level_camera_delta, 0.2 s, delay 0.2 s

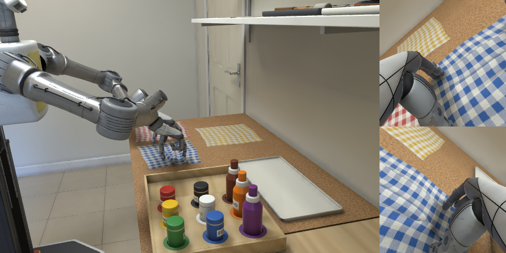R -88 536 1247, 1 100 0, 98 -1 20, 46, tips 12 7 134, 16 93 135, 6 47 80, -11 43 71. L -132 541 1436, -1 100 0, -98 -1 -20, 104, tips 9 10 133, 26 -110 136, 6 -113 135, -11 -44 71. Base. Camera 568, -1 32 95, 100 4 0

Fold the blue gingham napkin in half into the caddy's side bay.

R498500501500500499486t501511500i501488500m501500499r500500499 Lt500500500i500498499m500500500r500500500 B500500500
